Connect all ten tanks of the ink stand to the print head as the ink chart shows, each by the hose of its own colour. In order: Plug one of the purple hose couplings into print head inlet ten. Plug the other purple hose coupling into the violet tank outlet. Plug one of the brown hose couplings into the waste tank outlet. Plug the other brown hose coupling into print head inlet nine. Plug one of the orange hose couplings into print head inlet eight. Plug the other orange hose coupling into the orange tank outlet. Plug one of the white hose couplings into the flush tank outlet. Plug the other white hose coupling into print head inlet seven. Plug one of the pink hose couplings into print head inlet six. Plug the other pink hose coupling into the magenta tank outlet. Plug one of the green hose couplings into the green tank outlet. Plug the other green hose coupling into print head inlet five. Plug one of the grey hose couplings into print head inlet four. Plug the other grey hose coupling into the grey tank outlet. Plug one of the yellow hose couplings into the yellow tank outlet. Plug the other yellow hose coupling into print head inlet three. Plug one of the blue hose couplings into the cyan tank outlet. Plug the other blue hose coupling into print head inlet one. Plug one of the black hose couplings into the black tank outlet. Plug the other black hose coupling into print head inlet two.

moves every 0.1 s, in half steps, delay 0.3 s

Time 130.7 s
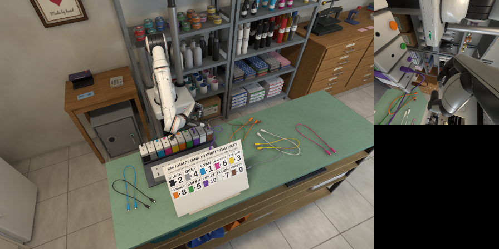C547 R512726474582554519479497598018t524539655i524595657m509562605r486557593l469556585e453621506

R502466501
R501488503
hold
hold
hold
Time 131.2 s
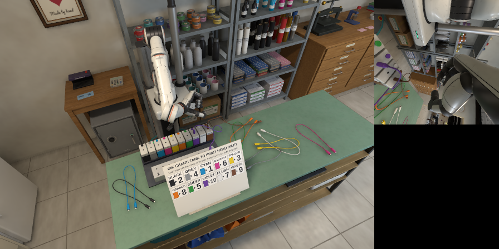C547 R511709474582554519479498598018t524539655i524594657m509562605r486557593l469556585e451616517

hold
R500500500
hold
hold
hold
R521500511497496501500
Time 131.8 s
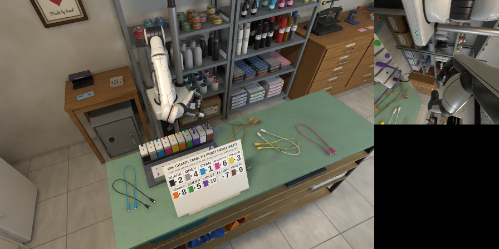C547 R511709474582554520479497598018t524539655i524594657m509562605r486557593l469556585e451616516

R545500518494490501500
R559498522482476506500
R560496521470464510500
R558494520465460511500
R556494520464460508500
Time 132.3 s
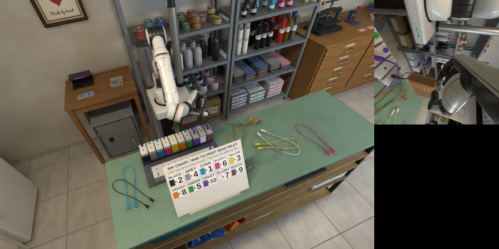C547 R518709477580555523473500596018t524539655i524594657m509562605r486557593l469556585e453616516

R553494521463460507500
R551494520463462507500
R551494520463462507500
R550496522462462505500
R550496522460462504500
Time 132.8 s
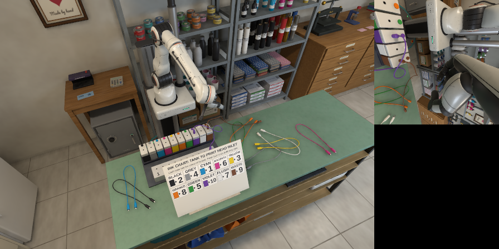C547 R533709483564571530438525574018t524539655i524594657m509562605r486557593l469556585e460615522

R549496523460462504500
R549496523461462502500
R549496523461462502500
R548496525461462502500
R548496525461462499500
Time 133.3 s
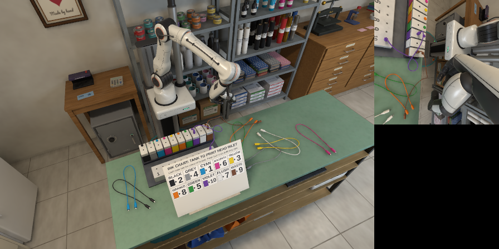C547 R546710488550583523416542534018t524539655i524594657m509562605r486557593l469556585e465614530

R548498525462460497500
R548498525463460496500
R551498524463460496500
R548500525463460496500
R550500526464460494500
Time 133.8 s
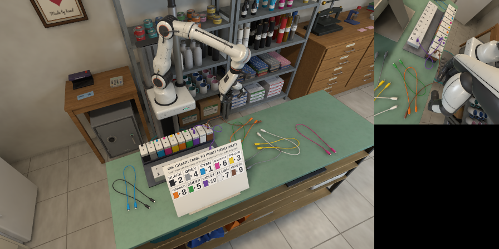C547 R560710494544589509412545484018t524539655i524594657m509562605r486557593l469556585e467613538

R551502524465460492500
R552504525465458492500
R552508525466458493500
R555516525466456493500
R556528523468454494500
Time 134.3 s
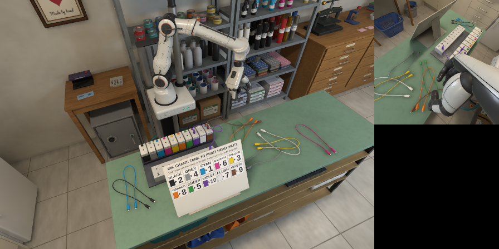C547 R575710500547588496430535438018t524539655i524594657m509562605r486557593l470556585e467613543

R551546520472454497500
R544564516474452500500
R530586509478452505500
R514606504480450509500
R506620499485454512500
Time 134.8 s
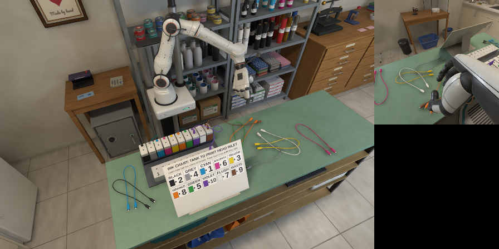C547 R591718506553585493465514408018t524539655i524594657m509562605r486557593l470556585e471614547

R503624495492462514500
R506616494497474512500
R506604494500486507500
R508580495501494503500
R505562496
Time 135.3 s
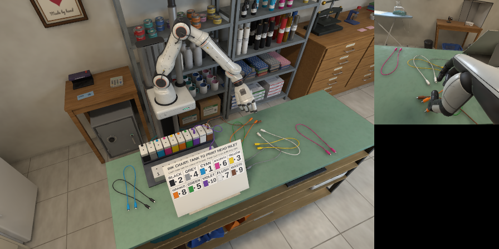C547 R596748508544590503506500400018t524539655i524594657m509562605r486557594l470556585e484619545

R502534497
hold
hold
hold
hold
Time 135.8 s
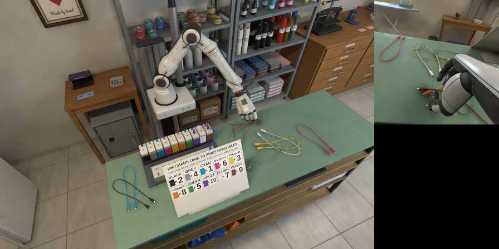C547 R598765508542591505511501401018t524539655i524594657m509562605r486557594l470556585e498628543

hold
R497498498
R495498497
hold
R498498499
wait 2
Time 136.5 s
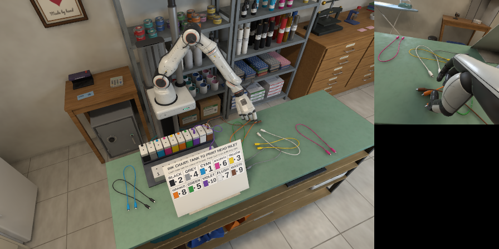C547 R598765508542591505510501401018t524539655i524594657m509562605r486557594l470556585e498627543

R520514503500502500500t500504500i500495500
R543530506499502502500
R554540508499502502500t500504500
R550540507497504501500t500498500i500499500
R535540505t501502498i501496498m500500499r500500499l501500499
R520536503t500499500i500499500m500500501r500500501l501500500
R504524500t500502499i500497499m500501500r499500500
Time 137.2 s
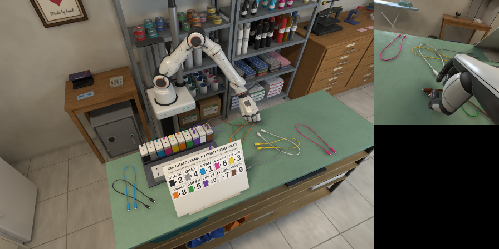C547 R606770509541591504509500400012t524543655i524590657m509562605r486557594l470556585e505634543

R501512498t501506499i501493498m500500497r500500497l500500497
R499504483t500501500i500499500m500500501r499500500l500499500
R499500467t500500501i500502501r500500501l500500501
R500498462
R500498469
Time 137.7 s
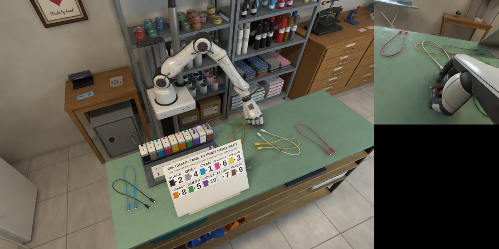C547 R611779509541591503508499400009t525544654i525587656m509562604r486557593l470556584e513641544

R499498483
hold
R497498505
R496500510
R498502511
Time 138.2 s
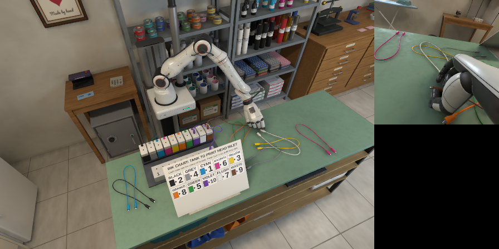C547 R612779502541591503508500400010t525544655i525589657m509561606r486557594l470556585e513642540

R497504508
hold
hold
hold
hold
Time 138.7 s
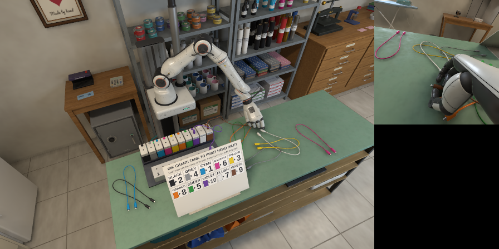C547 R612780503541591502507499400010t525544655i525589657m509561606r486557594l470556585e513642541

hold
R499498502
hold
hold
hold
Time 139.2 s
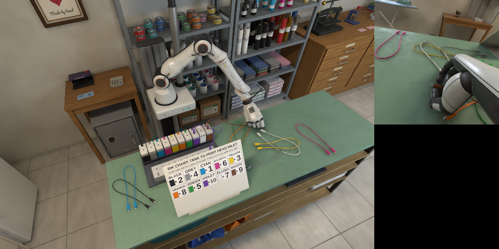C547 R611780503541591503507499400010t525544655i525589657m509561606r486557594l470556585e513642541

hold
hold
Rt500505500i500495500
hold
Ri500495500
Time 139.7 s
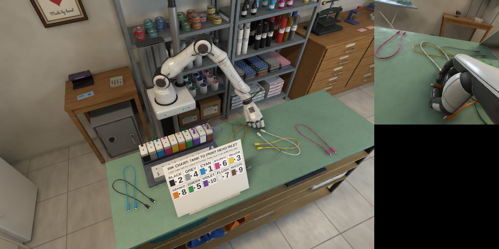C547 R612780504541591503508499400010t525544655i525589657m509561606r486557594l470556585e513643541

Rt500503500i501495500
Ri501495500
Rt500502500i501494500
Rt499503500i500494500
Rt500504498i501494497m500501499r500500499l500500499
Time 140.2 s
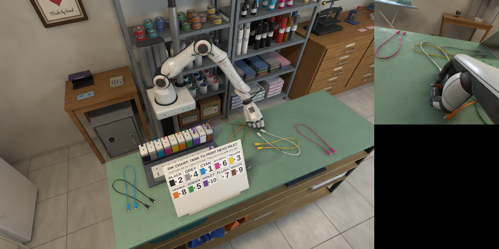C547 R612780504541591503508499400002t525549655i525584657m509561606r486557594l470556585e513643541

Rt501512493i502488492m500500496r500500496l501500496
Rt503520489i504482487m500499495
Rt503520489i504482488m500500495r500500496l501501496
Rt502519491i503483490m500500495r500500496l501501496
Rt501514493i502487493m500500495r500500496
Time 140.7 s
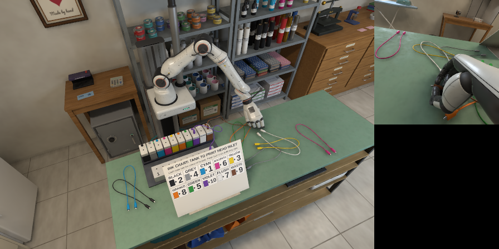C547 R612780503541591503507499400000t525551654i526579657m509562604r486557593l470556584e513642541

Rt501511495i501490495m500500496r500501496l501501497
Ri496490495m500500496r500501496l500501497
Rm500500496r500501496l500501497
Ri501490495m500500496r500501496l500501497
Rm500501496r500501497l500501497
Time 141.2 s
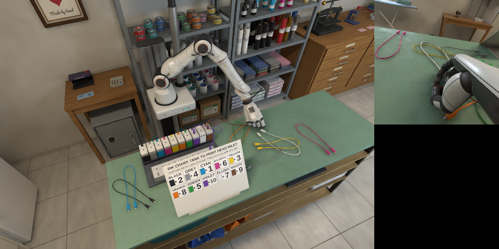C547 R612780504541591503508499400000t524552654i527579656m509561596r486557586l470557578e513642541

Rr499501497
hold
Rm500502499r499502499l500501499
hold
R499498494t503513493i503488493r500502499
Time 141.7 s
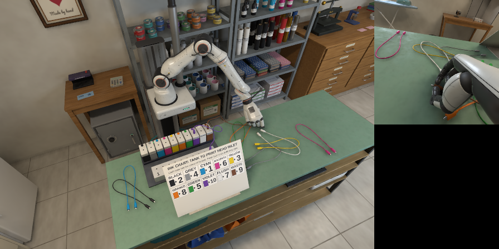C547 R612780503541591503508499400000t524552654i526579657m509562590r486559580l469559573e513642541

R499498490t503516492i503485491
R498498487r500501499
R499498490t502512494i501489494m500500499r500501499l500500499
R499500494t502511495i502490495
Rl501500500
Rt502512494i502489494
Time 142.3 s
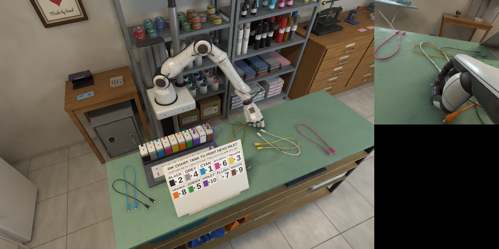C547 R612780502541591503508500400000t524552654i526579657m509564589r486561579l469560572e513643540

Rt503515493i503487492m500500501
Rt502509496i502492496
Rt500502499i500498499m500499500l499500500
Rt499499500i499501500m500500499
Rt499498500i499502500
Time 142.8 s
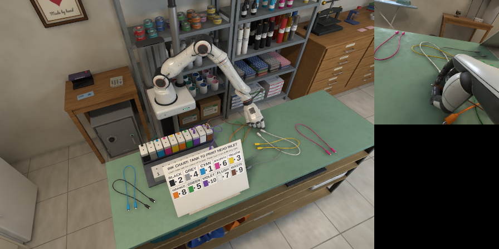C547 R612780501541591503508500400000t525552654i526579657m509564589r486561579l469560572e513643540

Rt500497500i500503500l501500500
Rt500497500i500503500l501500500
Rt500494501i499508500m500499505r500498503l501500502
Rt500494500m500499508r500498505l502496505
Rt500497500i499504500m500501510r500497510l502496508
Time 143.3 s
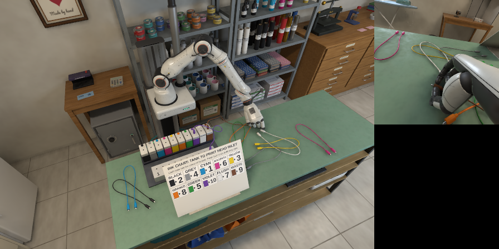C547 R612780501541591503507499400003t525549654i526581657m509564588r486561579l468560572e513643540

Rm500500509r500500507l501497509
Rt500502500m500499508r500499503
Rm500500503r500500503l501500505
R496496500m499500503l501500502
R493496500m499500502r500500503l501500502
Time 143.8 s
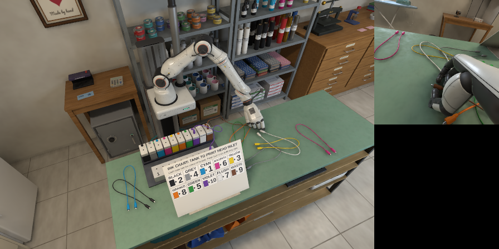C547 R612780501541591503508499400011t525544654i525588657m509563600r486559588l469556581e513643540

R488496500r500500503
R487498499m500499502
R488500500r500499502
hold
R496500500r500499501
